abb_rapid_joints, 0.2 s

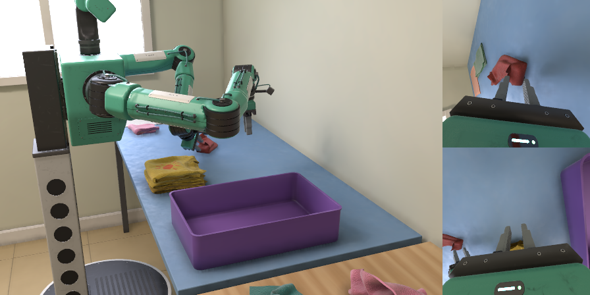R joints 84 46 -78 108 84 -96 71, 575 -213 211, 8 0 -100, -18 -98 -2, 23. L joints 93 10 -130 118 55 -102 72, 487 140 47, 54 55 -64, -44 -46 -77, 31. Torso joints 636. Base. Camera -58 -1732 740, 31 89 -34, 94 -33 -2
T_ROB_R: MoveAbsJ [83.6,46.1,-77.9,108.0,83.9,-95.9,71.3], vmax, fine, tool0;
T_ROB_R: g_MoveTo 23.1;
T_ROB_L: MoveAbsJ [93.3,10.4,-130.3,118.0,54.7,-101.5,72.4], vmax, fine, tool0;
T_ROB_L: g_MoveTo 30.5;
Set_torso [635.6];
Set_base [0.0,0.0,0.0];

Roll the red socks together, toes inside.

T_ROB_L: MoveAbsJ [93.2,10.5,-130.3,117.9,54.6,-101.3,72.3], vmax, fine, tool0;
Set_base [0.0,-0.1,0.0];
